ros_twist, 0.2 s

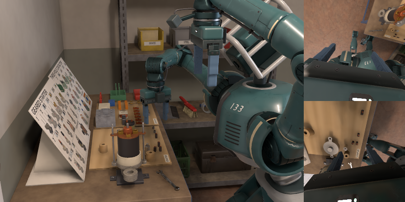R 321 -241 140, 0 1 -100, -94 -33 0, 71. L 263 188 417, 0 -1 -100, 0 -100 1, 110. Base. Camera 502 987 625, -13 -94 -32, -99 14 -1

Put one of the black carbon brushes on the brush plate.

right_twist: {linear: {x: -0.042, y: -0.060, z: -0.134}, angular: {x: -0.03, y: 0.00, z: -0.67}}
right_gripper: {position: 0.071}
left_twist: {linear: {x: 0.000, y: 0.000, z: 0.000}, angular: {x: 0.00, y: 0.00, z: 0.00}}
left_gripper: {position: 0.110}
cmd_vel: {linear: {x: 0.000, y: 0.000}, angular: {z: 0.00}}
